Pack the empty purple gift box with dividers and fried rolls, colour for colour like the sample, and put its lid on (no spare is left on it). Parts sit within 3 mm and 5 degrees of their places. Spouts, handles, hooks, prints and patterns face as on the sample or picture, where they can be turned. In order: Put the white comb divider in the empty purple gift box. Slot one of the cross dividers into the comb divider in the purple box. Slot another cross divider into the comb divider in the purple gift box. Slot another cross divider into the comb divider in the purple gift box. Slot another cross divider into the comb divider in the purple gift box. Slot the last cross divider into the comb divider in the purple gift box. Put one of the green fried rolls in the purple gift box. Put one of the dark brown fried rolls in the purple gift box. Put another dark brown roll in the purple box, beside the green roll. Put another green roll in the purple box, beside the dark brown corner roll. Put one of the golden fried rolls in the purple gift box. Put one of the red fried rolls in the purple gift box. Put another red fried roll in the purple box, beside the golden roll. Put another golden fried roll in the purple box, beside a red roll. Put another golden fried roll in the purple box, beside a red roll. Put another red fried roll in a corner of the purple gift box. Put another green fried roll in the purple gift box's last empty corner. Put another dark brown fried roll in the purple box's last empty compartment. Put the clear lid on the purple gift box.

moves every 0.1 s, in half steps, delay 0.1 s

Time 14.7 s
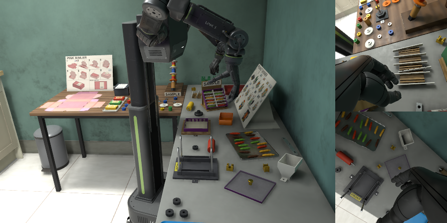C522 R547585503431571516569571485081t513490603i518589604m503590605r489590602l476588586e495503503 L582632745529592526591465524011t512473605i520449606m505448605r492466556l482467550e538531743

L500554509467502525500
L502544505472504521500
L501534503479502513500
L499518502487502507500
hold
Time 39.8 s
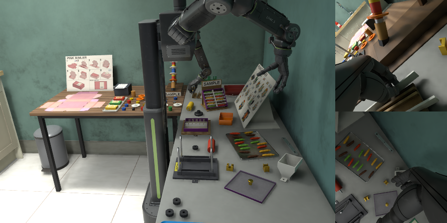C522 R597585521429571497571571504081t513490603i518589604m503590605r489590602l476588586e547503507 L541672765494600501599506484000t513465604i520455605m504455605r492466553l482467548e541562744

Lr500500498l500500498
hold
L497496501r500500498l500500498
L497478501
L498454499
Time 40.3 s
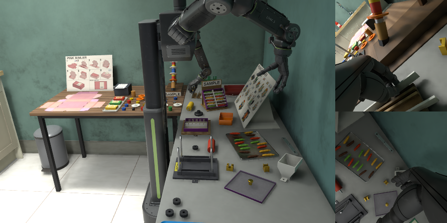C522 R597585521429571497571571504081t513490603i518589604m503590605r489590602l476588586e547503507 L541672765494600501599506484000t513465604i521456605m506455605r492466550l482467545e541562744

L498420495r500499498l500499499
L497392489
L490378476
L485378457497498501500
L476398429
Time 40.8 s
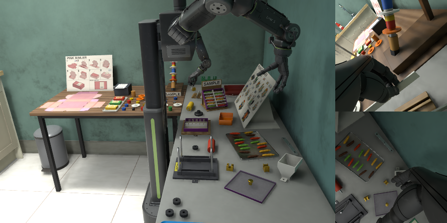C522 R597585522429571496571571504081t513490603i518589604m503590605r489590602l476588586e547503507 L541654764495600502598505484000t513465604i521456605m506455605r492465548l482466543e540544749

L469424404i495516492r499499499l500499499
L463456385
L459480376498500503500
L460494372
L459500369498498503500
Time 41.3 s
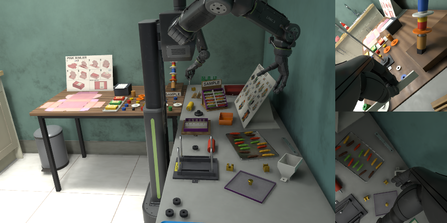C522 R597585521429571497571571504081t513490603i518589604m503590605r489590602l476588586e547503507 L535639744494600501599506484000t513465604i519455605m506456605r491465547l482465542e539528749

L461500368
L464500368496498503500
L473500368
L478500368
L488500367
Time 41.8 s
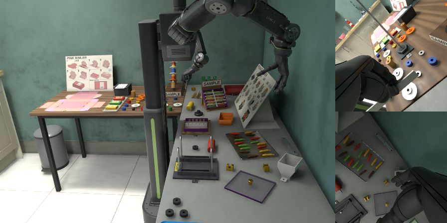C522 R597585521430571497571571504081t513490603i518589604m503590605r489590602l476588586e547503507 L527639715492600500599508485000t513465604i519455605m506456605r491465547l482465542e540538749

L494500368499500502500
L501500375498498503500e528614467
L506500384e557598459
L512500388e589586444
L520498383e607580427
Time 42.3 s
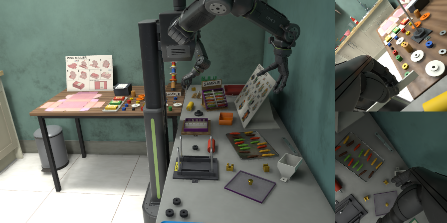C522 R597585521430571497571571504081t513490603i518589604m503590605r489590602l476588586e547503507 L525639686491600499599509486000t513465604i519455605m506456605r491465547l482465542e544562744

L527498378499500502500e614574411
L534498374e617562394
L538500375496500503500e617544385
L543500375e618524376
L546500377e613506368
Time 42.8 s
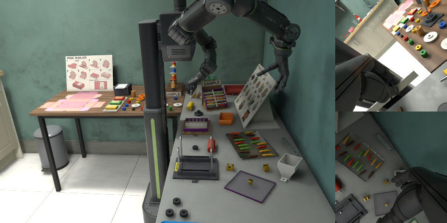C522 R598585521430571497571571504081t513490603i518589604m503590605r489590602l476588586e547503507 L532639659490599499598510485000t513465604i519455605m506456605r491465547l482465542e568578723

L549500376e604488363
L547510380499498502500e591478363
L544530385e569480364
L536560403t504471484r500499500e534502386
L529588427497500501500e500528415
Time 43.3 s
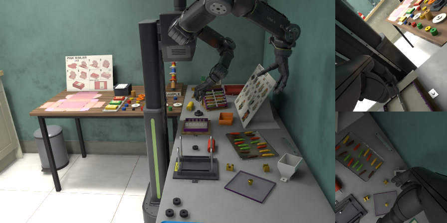C522 R598585521430571497571571504081t513490603i518589604m503590605r489590602l476588586e547503507 L542641632489599499598511485000t513465604i519455605m506456605r491465547l482465542e590577693

L516598456e478542444
L506588481e475542467
L500562496e481530485
L499532502e489516496
Le496504500
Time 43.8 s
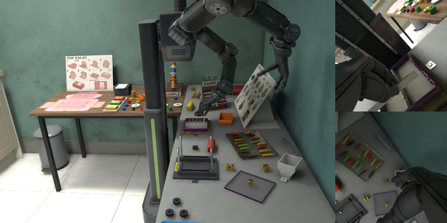C522 R597585521430571497571571504081t513490603i518589604m503590605r489590602l476588586e547503507 L546659622488599499598512485000t513465604i519455605m506456605r491464547l482465542e588584679

hold
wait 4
L498500503
hold
hold
hold
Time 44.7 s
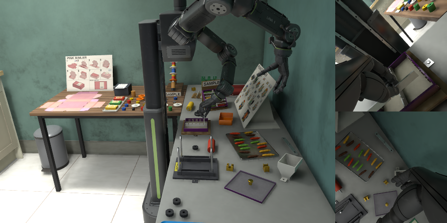C522 R597585521430571497571571504081t513490603i518589604m503590605r489590602l476588586e547503507 L546661622488599498598511485000t513465604i519455605m506456605r491464547l482465542e587584679

L499506506499500502500
L498516508498502503500
L497522510
L497522510498502503500
L498518508499502502500
L499514506
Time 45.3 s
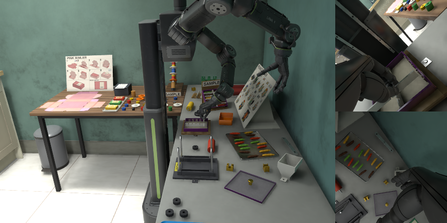C522 R597585521430571497571571504081t513490603i518589604m503590605r489590602l476588586e547503507 L546664623486599497598514484000t513465604i519455605m506456605r491464547l482465542e586586680

hold
L500504504
L500502504503500499500
L500504504505500498500
L497508501507500499500
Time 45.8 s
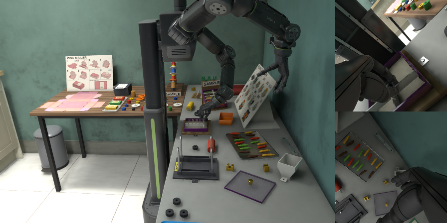C522 R597585521430571497571571504081t513490603i518589604m503590605r489590602l476588586e547503507 L546666624486599498598514484000t513465604i519455605m506456605r491464547l482465542e585587679

L498510499507500499500
L498514499
L499514502
hold
hold
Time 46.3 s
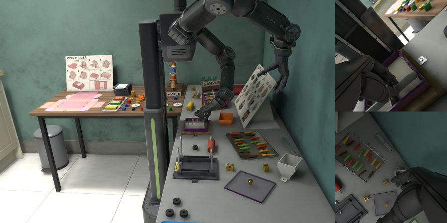C522 R597585521430571497571571504081t513490603i518589604m503590605r489590602l476588586e547503507 L546668624486599502598514484000t513465604i519455605m506456605r491464547l482465542e584588677

L499502502
hold
hold
L499506502
L499512502t503478489i498512495m498513493
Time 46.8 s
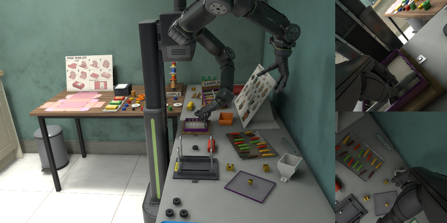C522 R597585521430571497571571504081t513490603i518589604m503590605r489590602l476588586e547503507 L546669624486599502598514484000t513465604i519455605m506456605r491464547l482465542e584588676

Lt501492497i500504498m499505498
Lt500501500i500499500m500499500
Lt500501500
Lt500501500i499499500m500498500
Lt500502500i500498500m500498500
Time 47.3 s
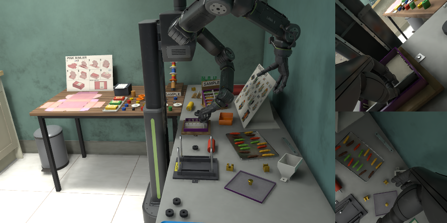C522 R597585521430571497571571504081t513490603i518589604m503590605r489590602l476588586e547503507 L546671624486599502598514484001t513467604i519453606m506454605r491464547l482465542e583589676

Lt500503500i499497500m500497500
hold
Li500499500
hold
Lt500501500
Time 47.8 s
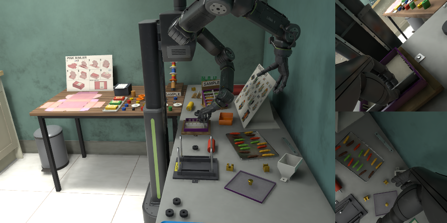C522 R597585521430571497571571504081t513490603i518589604m503590605r489590602l476588586e547503507 L546671624486599502598514484006t512469604i518451606m506451605r491464547l482465542e583589676

hold
hold
L498480503
L495456504
L484426521r500501502l500501502
L469414540t500503501i500498500m500498500r500502503
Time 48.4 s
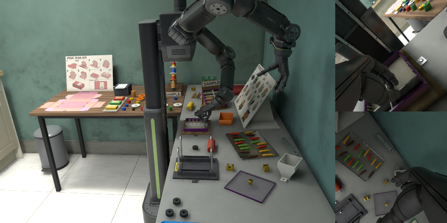C522 R597585521429571497571571504081t513490603i518589604m503590605r489590602l476588586e547503507 L546666624486599502598514484007t512470604i519451606m506450606r491464547l482465542e585588677

L447428569500502500500i501498500r500502505l501502505
L431452590500502500500t500502500r500501504l500500503
L421476605500502500500m499499500r500500503l500500502
L417490607500502500500r500500503l500500501
L416496609r500500502l500500501
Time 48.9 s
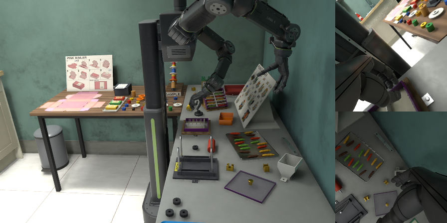C522 R597585521429571497571571504081t513490603i518589604m503590605r489590602l476588586e547503507 L533654641487599501598513483011t512472604i520449606m505448606r491466553l482466547e587581692

L416498609502502501500r500500502l500500501
L416498609502502501500l500500501e433506600
L420500611500502500500e416502609
L425500614501502498500l501500501e402492617
L433500619501504498500e402472613
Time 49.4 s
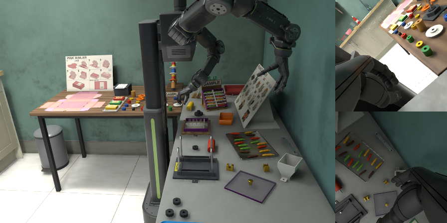C522 R597585521429571497571571504081t513490603i518589604m503590605r489590602l476588586e547503507 L516654665487599501598513482011t512473604i520449606m505448606r491466555l481466549e575582713

L445498623e404452606
L458498628e407432601
L475500630501502498500l500501501e412418591
L490500632501504498500e422410578
L508500633e440404563
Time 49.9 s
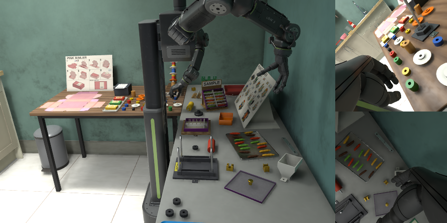C522 R597585521429571497571571504081t513490603i518589604m503590605r489590602l476588586e547503507 L506654692488599502597512480011t512473604i520449606m505448606r491466555l482467550e554570737

L525500631501504498500
L542500625
L554500620501502498500
L567500613499502497500
L576500609
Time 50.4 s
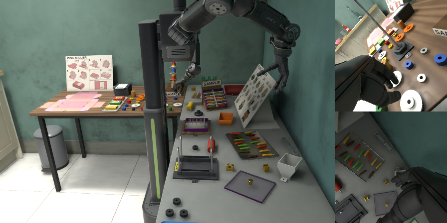C522 R597585521429571497571571504081t513490603i518589604m503590605r489590602l476588586e547503507 L514654721489599502597511478011t512473604i520449606m505448606r491466555l482467550e543551747

L582498603501504498500
L586500601
L587500599501504498500
L589500598
L586502596
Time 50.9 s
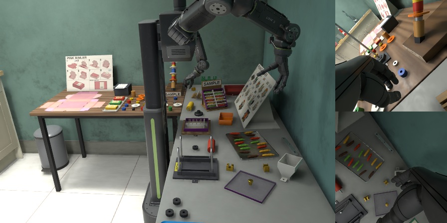C522 R597585521429571497571571504081t513490603i518589604m503590605r489590602l476588586e547503507 L533654744490599502597510477011t512473604i520449606m505448606r491466555l482467550e540544749

L580504591502502497500
L568514579
L557522566
L539534545501502498500
L524540527
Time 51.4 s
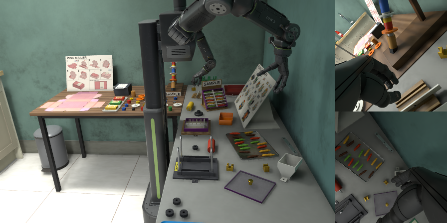C522 R597585521430571497571571504081t513490603i518589604m503590605r489590602l476588586e547503507 L550658763491600502597509476011t512473604i520449606m505448606r491466555l482467550e546549747

L512532511
hold
hold
hold
hold
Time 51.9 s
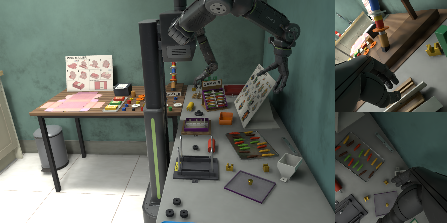C522 R597585521429571497571571504081t513490603i518589604m503590605r489590602l476588586e547503507 L552662764492600502597509476011t512473604i520449606m505448606r491466555l482467550e549553745

hold
hold
L497498496
hold
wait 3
L498516499499500497500
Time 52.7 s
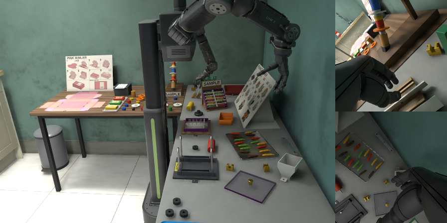C522 R597585521429571497571571504081t513490603i518589604m503590605r489590602l476588586e547503507 L552662764492600502597509475011t512473604i520449606m505448606r491466555l482467550e549553745

L498530499498502495500e519522490
L498540499
L500538500500500496500
L498534499499500497500
L498528499
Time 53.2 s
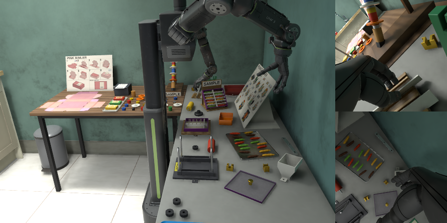C522 R598585521429571497571571504081t513490603i518589604m503590605r489590602l476588586e547503507 L552669764494600501597506475011t512473604i520449606m505448606r491466555l482467550e552557743

L498518499
hold
hold
Lt500498501i500504500m500503500
Lt500496501i500506500m500505500
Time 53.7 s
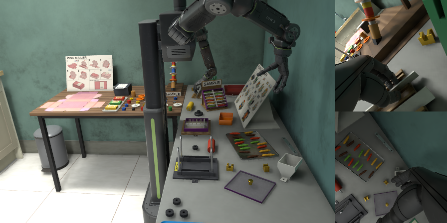C522 R597585521430571497571571504081t513490603i518589604m503590605r489590602l476588586e547503507 L552672764495600501597505475011t512473604i520449606m505448606r491466555l482467550e553561742

Lt500495500i500506500m500506500
Lt500493500i500506500m500506500
Lt500494500i500505500m500506500
Lt501488495i498507497m500505497r500500499l500500499
Lt503476488i496512494m499510493r500500497l501500498
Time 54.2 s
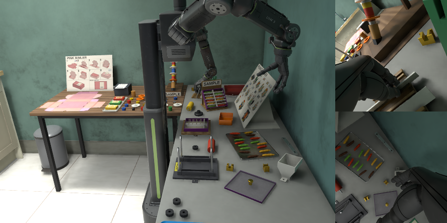C522 R597585521429571497571571504081t513490603i518589604m503590605r489590602l476588586e547503507 L552672764495600501597505475000t512468606i521456606m505455606r491466555l482467550e553561742

Lt505467480i495516491m499514490
Lt505469482l501500498
Li496518491m500515491r500500498l501500498
L498496499r500500498
L498478499i495517492r500500498l500500498
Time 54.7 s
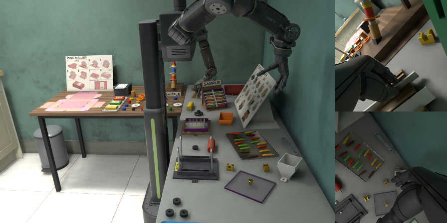C522 R597585521429571497571571504081t513490603i518589604m503590605r489590602l476588586e547503507 L552672764495600501597505475000t512465604i521456605m505455605r492466552l483467547e553561742

L498456499
L494422494i495518491r500500498l500500498
L488398484
L472392464500498500500
L458404440r500499498l500499499
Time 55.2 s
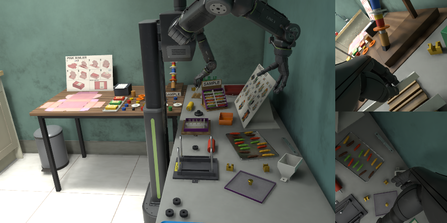C522 R598585522429571497571571504081t513490603i518589604m503590605r489590602l476588586e547503507 L551658762495600501597505475000t512465604i521456606m505455605r492466549l482467544e547550746

L441434417499498502500
L434462401499498502500
L427484393498496503500
L425494389498496503500
L423498388498496503500
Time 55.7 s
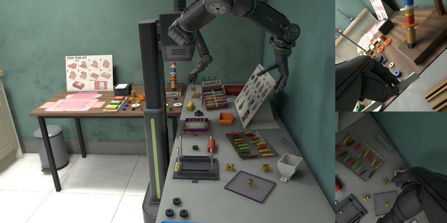C522 R597585521429571497571571504081t513490603i518589604m503590605r489590602l476588586e547503507 L537647741494600501597506476000t512465604i521456606m505455605r492466548l482466543e536538750

L423498388498496503500
L428500386
L433500382498496503500
L444500379
L452498377498496503500
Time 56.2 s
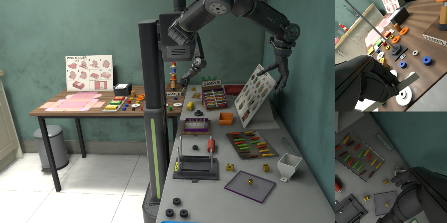C522 R597585521430571497571571504081t513490603i518589604m503590605r489590602l476588586e547503507 L523647718493600501597507478000t512465604i521456606m505455605r492466548l482466543e539542749

L463498374498496503500e559578473
L474500371
L487500369496496503500
L497500370
L509500370498496503500
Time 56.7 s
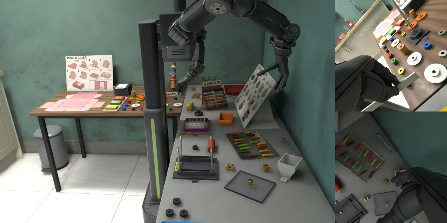C522 R597585521430571497571571504081t513490603i518589604m503590605r489590602l476588586e547503507 L517647690491600500598509481000t512465604i521456606m505455605r492466548l482466543e551560743

L520500371499496502500e573588415
L532500373499496502500e584572403
L542498377497496501500e595550393
L550498379e592536389
L553500381497498501500e588522384
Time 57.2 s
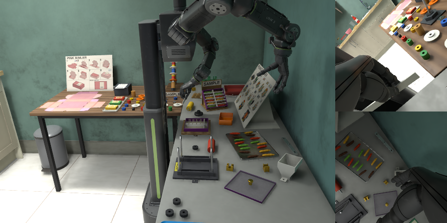C522 R597585521430571497571571504081t513490603i518589604m503590605r489590602l476588586e547503507 L524646659490599499598510483000t512465604i521456606m505455605r492466548l482466543e572580718

L554500383499498502500e576514385
L554502383499496502500e559510391
L554510383e550506390
L551524389497496501500e540504392
L544552405497498501500e519514405
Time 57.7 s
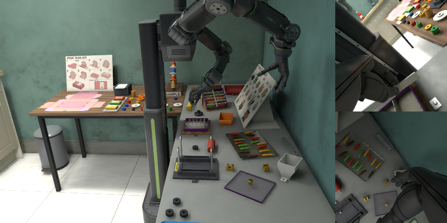C522 R597585521430571497571571504081t513490603i518589604m503590605r489590602l476588586e547503507 L535648635488599499598512485000t512465604i521456606m505455605r492466548l482466543e584583697

L534576427497498501500
L519582458
L507570483
L500542500
L498520503
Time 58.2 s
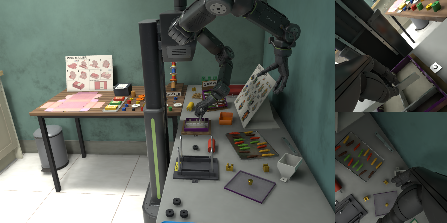C522 R597585521430571497571571504081t513490603i518589604m503590605r489590602l476588586e547503507 L540662622487599498598513486000t512465604i521456606m505455605r492466548l482466543e584588681

Li494518490r500499499l500499499
hold
hold
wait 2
L498498503
L500498504
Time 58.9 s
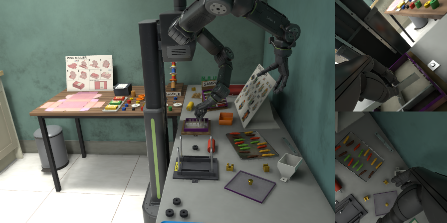C522 R597585521430571497571571504081t513490603i518589604m503590605r489590602l476588586e547503507 L540664623488599497598512486000t512465604i520457605m505455605r492465547l482465542e583589681

L500500504
hold
hold
hold
L497502505500494500500
L498506508500488500500
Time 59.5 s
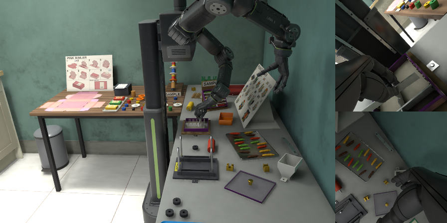C522 R597585521430571497571571504081t513490603i518589604m503590605r489590602l476588586e547503507 L541664623488599497598512486000t512465604i520457605m505455605r492465547l482465542e583589681

L500508509499486502500
L498510508499490502500
L499508506
L499506506
L500504504503500499500t507470483r499499500
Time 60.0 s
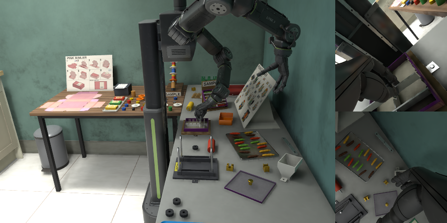C522 R597585521430571497571571504081t513490603i518589604m503590605r489590602l476588586e547503507 L541666624487599496599513493000t512465604i520457605m505455605r492465547l482465542e582590684

L500504504505500498500
L499508502507500499500
L498510499507500499500
L497514501
L497514501
